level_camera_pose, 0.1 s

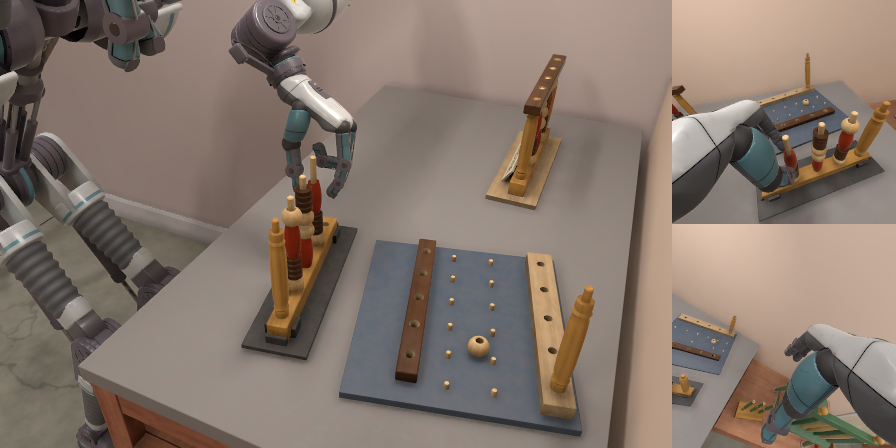R -195 116 421, 0 100 0, 89 0 -46, 119, tips 21 -14 152, 30 130 154, 6 130 155. L -32 477 800, -11 93 -35, -97 -2 25, 19, tips 21 -31 153, 23 -85 155, 9 -54 91. Base. Camera 627, 0 57 82, 100 0 0
R451529355500600500589500454119t500500500i500500500m500500500 L492619450489593465403498525019t500500500i500500500m500500500 B500500500

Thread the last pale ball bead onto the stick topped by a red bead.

L495613453489593465403498525019m500500501
